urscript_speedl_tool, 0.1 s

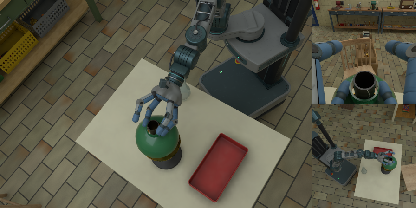R -156 928 348, -50 26 -83, -51 68 52, 96, tips 0 -63 158, 63 0 158, 0 51 160, -50 0 160. Camera 2143, -14 90 41, 99 15 0

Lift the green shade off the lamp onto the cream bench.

speedl(in_tool([0.074, -0.075, -0.026, 0.00, 0.00, 0.00]), a=5)
rq_move(126)
set_thumb([0.000, 0.000, 0.000])
set_index([0.000, 0.000, 0.000])
set_middle([0.000, 0.000, 0.000])
set_ring([0.000, 0.000, 0.000])
